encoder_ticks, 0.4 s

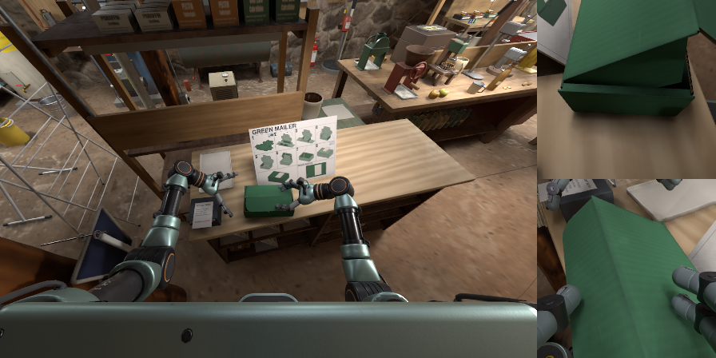R joints 7 1 92 57 -84 15, 504 -50 996, 20 83 -53, 97 -23 0, 68, tips 0 -43 145, 12 42 147, -12 42 147. L joints 22 10 71 56 -93 1, 539 145 959, 3 -73 -68, -100 -4 0, 126, tips 0 100 128, 12 -100 131, -12 -100 131. Torso joints 865. Base. Head 0 53. Camera 128 0 1618, 60 0 -80, 0 -100 0
2129,2059,3096,2698,1096,2215,68,0,-43,145,12,42,147,-12,42,147,2295,2161,2858,2689,991,2064,126,0,100,128,12,-100,131,-12,-100,131,865,0,0,2048,2048,2652

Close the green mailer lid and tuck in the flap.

2129,2059,3096,2698,1096,2215,68,0,-43,145,12,42,147,-12,42,147,2300,2145,2826,2678,1006,2041,126,0,88,138,12,-88,138,-12,-87,138,865,0,0,2048,2047,2652
